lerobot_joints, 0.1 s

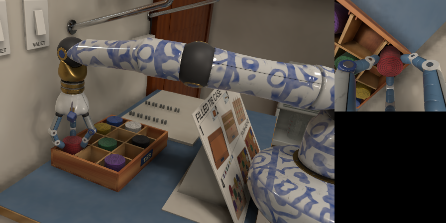R joints -25 81 -62 36 62 80 -13, 709 100 896, 3 -1 -100, 99 11 2, 49, tips 0 -33 146, 29 16 145, -27 16 145. Torso joints 581. Base. Camera 208 743 1337, 31 -87 -39, -92 -37 10
{"j1.pos": -24.5, "j2.pos": 80.9, "j3.pos": -62.0, "j4.pos": 36.1, "j5.pos": 61.6, "j6.pos": 80.2, "j7.pos": -13.3, "grip.pos": 35, "thumb_x.pos": 0.0, "thumb_y.pos": -33.2, "thumb_z.pos": 145.8, "index_x.pos": 28.9, "index_y.pos": 15.5, "index_z.pos": 145.4, "middle_x.pos": -27.5, "middle_y.pos": 15.5, "middle_z.pos": 145.5, "t1.pos": 581.3, "forward.pos": 0.0, "left.pos": 0.0, "turn_left.pos": 0.0}

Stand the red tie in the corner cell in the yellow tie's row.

{"j1.pos": -24.5, "j2.pos": 81.3, "j3.pos": -62.0, "j4.pos": 35.9, "j5.pos": 61.5, "j6.pos": 79.8, "j7.pos": -13.1, "grip.pos": 25, "thumb_x.pos": 0.0, "thumb_y.pos": -32.2, "thumb_z.pos": 145.8, "index_x.pos": 28.9, "index_y.pos": 15.5, "index_z.pos": 146.4, "middle_x.pos": -26.5, "middle_y.pos": 15.5, "middle_z.pos": 145.4, "t1.pos": 581.3, "forward.pos": 0.0, "left.pos": 0.0, "turn_left.pos": 0.0}
